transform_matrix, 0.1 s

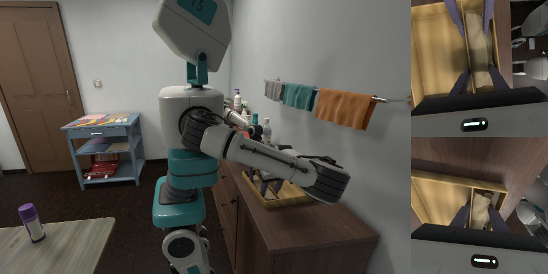R 386 -21 23, 2 31 -95, -100 -4 -3, 54. L 380 96 22, -1 -31 -95, -100 -5 3, 54. Base. Camera -10 -725 588, 14 93 -35, 99 -15 -2
right matrix: 0.047 -0.999 0.017 0.386 -0.949 -0.039 0.312 -0.021 -0.311 -0.030 -0.950 0.023; gripper: 0.054
left matrix: 0.056 -0.998 -0.008 0.380 -0.949 -0.051 -0.312 0.096 0.311 0.025 -0.950 0.022; gripper: 0.054
base: 0.000 0.000 0.000

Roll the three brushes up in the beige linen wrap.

right matrix: 0.047 -0.999 0.017 0.387 -0.949 -0.039 0.312 -0.021 -0.311 -0.030 -0.950 0.023; gripper: 0.051
left matrix: 0.055 -0.998 -0.007 0.382 -0.949 -0.050 -0.312 0.096 0.311 0.024 -0.950 0.022; gripper: 0.051
